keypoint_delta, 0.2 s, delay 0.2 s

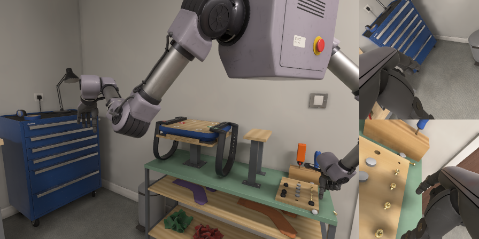R 722 509 889, -1 100 3, 77 -1 64, 51, tips 15 2 125, 25 92 126, 5 43 74, -11 40 66, -27 38 60. L -395 197 881, 0 100 0, 51 0 -86, 96, tips 15 12 123, 26 -105 124, 5 -106 125, -16 -106 122, -40 -102 103. Base. Camera 1263, 0 17 99, 100 -2 0

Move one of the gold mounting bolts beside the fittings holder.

R498500479506500528496501478t500513485i499486486m500500500r500500501l500500501 L500500500 B500500500
